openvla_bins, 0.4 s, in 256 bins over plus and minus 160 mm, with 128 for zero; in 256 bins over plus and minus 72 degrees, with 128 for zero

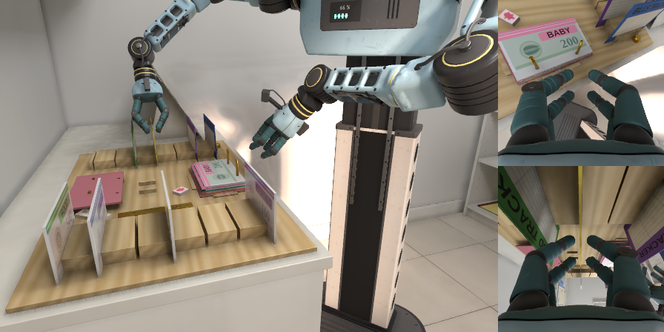R -271 -110 977, 17 98 -10, 95 -13 27, 15, tips 19 -16 131, 19 16 131, -19 16 131, -19 -16 131. L 30 -51 875, -61 57 55, 20 -57 80, 19, tips 19 18 131, 19 -18 131, -19 -18 131, -19 18 131. Base. Camera 1140, -2 -94 -34

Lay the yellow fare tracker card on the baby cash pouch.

128 129 128 128 128 128 31 128 130 128 128 126 128 128 125 128 128 131 128 128 128 128 128 128 128 45 128 128 128 128 128 128 128 128 128 128 128 128 128 128 128
